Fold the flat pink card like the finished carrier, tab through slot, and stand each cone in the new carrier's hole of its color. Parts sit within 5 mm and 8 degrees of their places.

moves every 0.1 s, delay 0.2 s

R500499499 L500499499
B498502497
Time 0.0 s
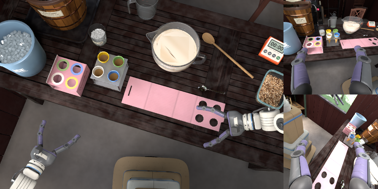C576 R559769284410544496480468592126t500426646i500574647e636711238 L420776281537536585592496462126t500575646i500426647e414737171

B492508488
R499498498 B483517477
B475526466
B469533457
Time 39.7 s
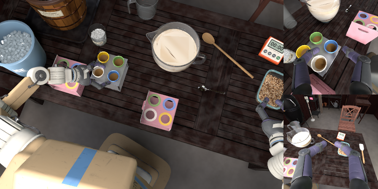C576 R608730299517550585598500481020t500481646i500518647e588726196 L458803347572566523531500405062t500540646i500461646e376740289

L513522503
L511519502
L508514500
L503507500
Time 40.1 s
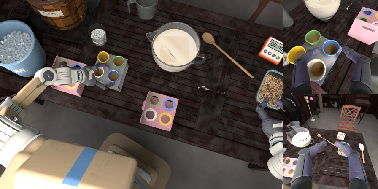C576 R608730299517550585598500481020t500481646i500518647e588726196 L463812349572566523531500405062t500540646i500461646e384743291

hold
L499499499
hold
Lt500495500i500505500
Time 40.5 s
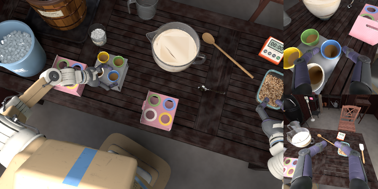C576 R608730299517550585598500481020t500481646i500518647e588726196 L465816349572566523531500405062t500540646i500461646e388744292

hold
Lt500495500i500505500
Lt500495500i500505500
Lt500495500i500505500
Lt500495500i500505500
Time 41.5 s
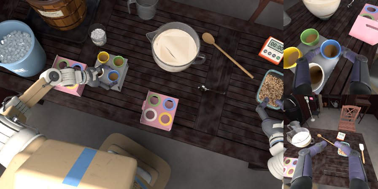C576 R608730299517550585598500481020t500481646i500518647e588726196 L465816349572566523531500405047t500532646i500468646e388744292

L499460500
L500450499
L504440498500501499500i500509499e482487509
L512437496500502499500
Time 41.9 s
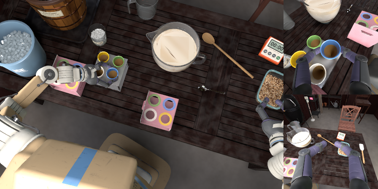C576 R608730299517550585598500481020t500481646i500518647e588726196 L465804349571566523531500405046t500531646i500468646e383742291

L531450489500504500500
L550471480500506500500
L560487471500507499500
L562494465500507499500
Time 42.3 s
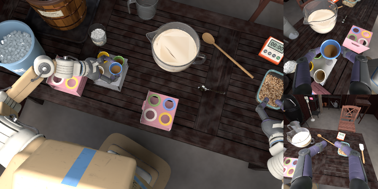C576 R608730299517550585598500481020t500481646i500518647e588726196 L474783346572566521527500404046t500531646i500468647e380739295

L561496463500507499500
L560497463500507500500
L562497464500507500500
L561497467500507500500
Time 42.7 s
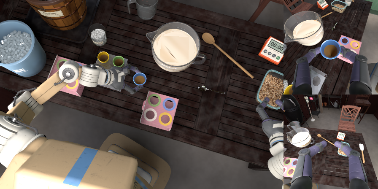C576 R608730299517550585598500480020t500481646i500518647e588726196 L496781335574566514519500402046t500531646i500468647e397744297

L556500471500507500500
L546505475500506500500
L528511484
L511515492500501499500
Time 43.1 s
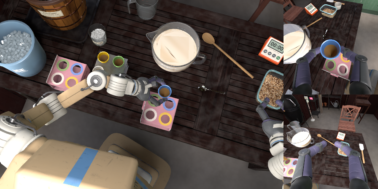C576 R609730299517550585598500480020t500481646i500518647e588726196 L525781320575566506508500400045t500531646i500468647e418746296

L501510498
hold
L498499500
hold
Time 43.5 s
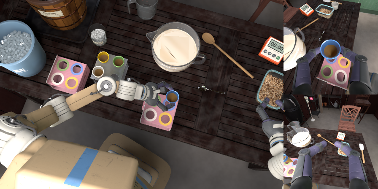C576 R608730299517550585598500481020t500481646i500518647e588726196 L530786317575566504506500400045t500531646i500469647e424746294

hold
hold
hold
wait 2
L498499500
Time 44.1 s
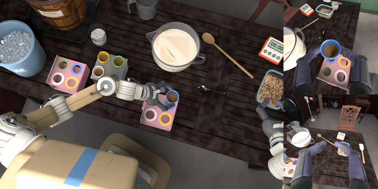C576 R608730299517550585598500481020t500481646i500518647e588726196 L530786317575566504506500400045t500531646i500469647e424746294

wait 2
L498510500
L498524500
L498537499
L498543499e507499499
L498542499501500500500
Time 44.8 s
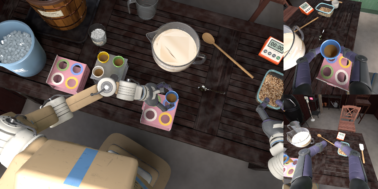C576 R608730299517550585598500481020t500481646i500518647e588726196 L530791317575566504506499400045t500531646i500469647e424747293

L498535500
L498525500
L498519500500500500500
L498515499
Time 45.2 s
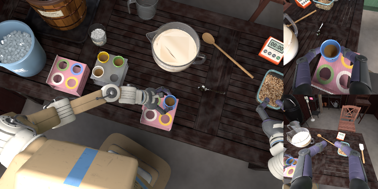C576 R609730299517550585598500481020t500481646i500518647e588726196 L530808317575566504506500400045t500531646i500469647e427746292

L498510499
L498505500
hold
hold
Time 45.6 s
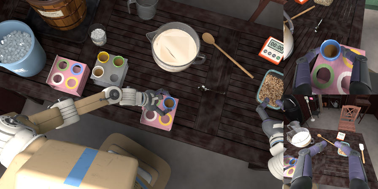C576 R609730299517550585598500481020t500481646i500518647e588726196 L530815317575566504506500400045t500531646i500469647e430745292

hold
L499498499
hold
L500498499
hold
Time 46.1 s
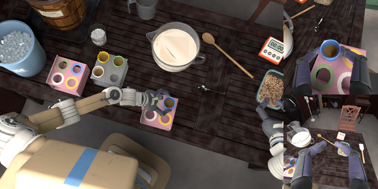C576 R608730299517550585598500481020t500481646i500518647e588726196 L530816317575566504506500400045t500531646i500468647e431745292

L499498499
hold
hold
Lt500496499i500507498
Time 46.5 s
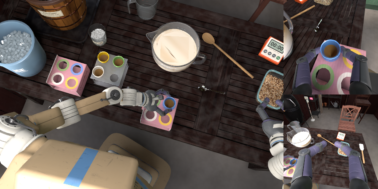C576 R609730299517550585598500481020t500481646i500518647e588726196 L530816317575566504506500400045t500531646i500468647e431745292

Lt500499500i500502500
Lt500501500i500499500
Lt500503500i500497500
Lt500505500i500495500
Lt500506500i500495500
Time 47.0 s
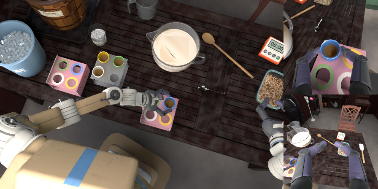C576 R609730299517550585598500481020t500481646i500518647e588726196 L530816317575566504506500400047t500532646i500468647e431745292

Lt500504500i500497500
hold
L498497499
L494490499
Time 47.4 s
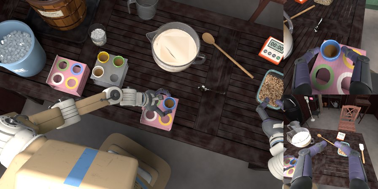C576 R609730299517550585598500481020t500481646i500518647e588726196 L530816317575566504506500400058t500538646i500463647e431745292

L488481500
L479473502500499500500
L471471506500497500500
L459477517500492500500
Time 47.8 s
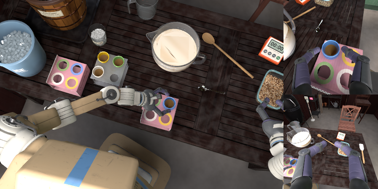C576 R609730299517550585598500481020t500481646i500518647e588726196 L527811317575566505506500400058t500538646i500463647e427747291

L449485527500488499500e454502499
L442491534500484499500
L440494538500483499500
L440495539500482500500
